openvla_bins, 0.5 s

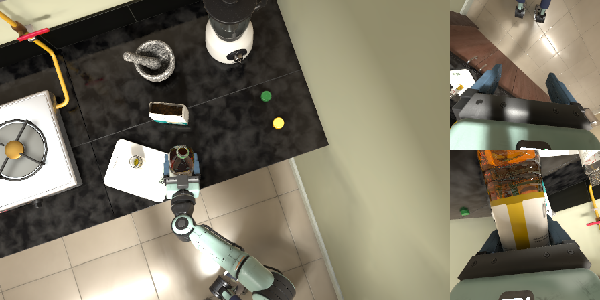R -136 28 1308, -10 -85 51, -99 4 -14, 77. L -239 514 1132, 0 7 100, -57 82 -6, 94. Camera 1456, 0 -7 -100

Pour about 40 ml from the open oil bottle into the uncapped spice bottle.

72 158 127 93 89 99 195 128 128 128 128 128 128 255
